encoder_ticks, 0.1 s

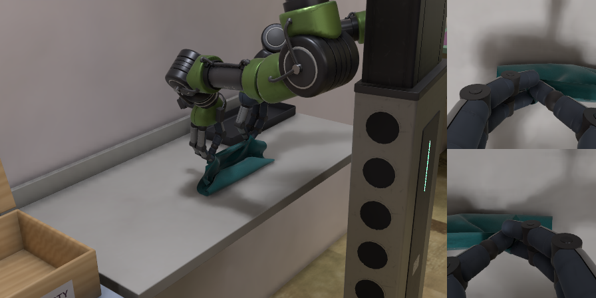R joints -30 -30 112 32 -54 114, 271 -66 85, 12 -2 -99, -15 -99 0, 0, tips 0 -16 143, 12 -9 142, -12 -6 143. L joints -14 -26 109 41 -76 85, 297 98 82, 12 -2 -99, -15 -99 0, 0, tips 0 17 143, 12 8 143, -12 5 143. Torso joints 845. Base. Camera -427 1131 642, 50 -77 -40, -84 -53 -3
1701,1705,3320,2417,1434,3343,0,0,-16,143,12,-9,142,-12,-6,143,1894,1756,3285,2512,1183,3014,0,0,17,143,12,8,143,-12,5,143,845,0,0,2048

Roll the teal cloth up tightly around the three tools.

1543,1651,3300,2311,1617,3469,0,0,-4,138,12,-14,139,-12,-13,139,1868,1680,3284,2532,1309,2934,0,0,6,138,12,14,139,-12,12,140,845,0,0,2048
